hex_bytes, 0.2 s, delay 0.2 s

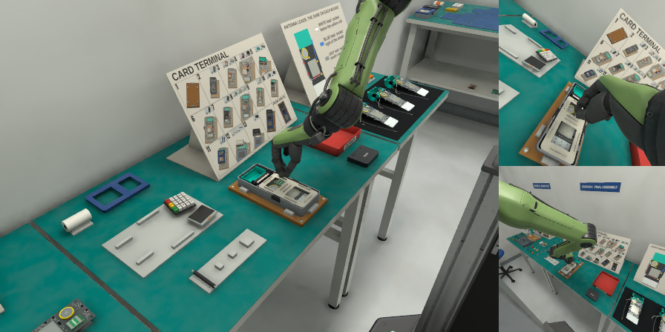R 88 538 751, 0 100 0, -79 0 61, 0, tips 16 45 124, 24 53 125, 6 50 125, -10 43 56. Base. Camera 1443, 0 57 82, 100 0 0

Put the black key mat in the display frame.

8D093484F794810831E407F272882081288A81080E8908188007F0832800800800
